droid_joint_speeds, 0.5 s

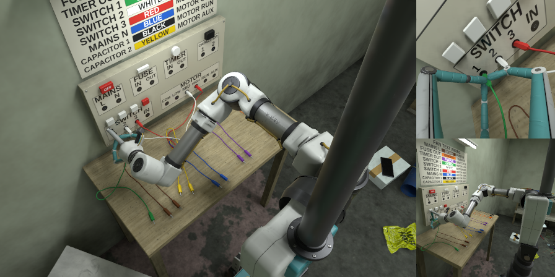R joints 97 9 -124 100 18 -83 -74, 744 73 101, 92 -8 -39, -39 -28 -88, 5, tips 0 -3 163, 10 5 168, -12 4 168. Torso joints 286. Base. Camera -17 295 1036, 44 -41 -80, -66 -75 1

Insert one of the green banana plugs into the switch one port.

[0.00, -0.01, 0.00, -0.02, 0.00, 0.01, -0.01, 1.00, 0.000, 0.000, 0.000, 0.000, 0.000, 0.000, 0.000, 0.000, 0.000, 0.000, 0.000, 0.000, 0.000]
